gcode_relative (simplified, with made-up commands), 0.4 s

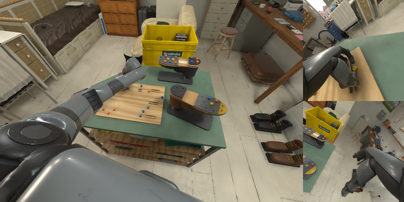R 505 -335 1282, 0 0 -100, 100 0 0, 96, tips 17 -13 122, 29 106 123, 6 107 125, -18 107 121. L 612 445 756, 0 1 -100, 32 -95 -1, 13, tips 18 -26 108, 26 -67 109, 6 -44 75, -13 -40 66. Base. Head 21 53. Camera 120 27 1367, 57 22 -79, 36 -93 0

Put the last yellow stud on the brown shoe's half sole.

T2 G91 G1 X0.0 Y0.2 Z-10.0
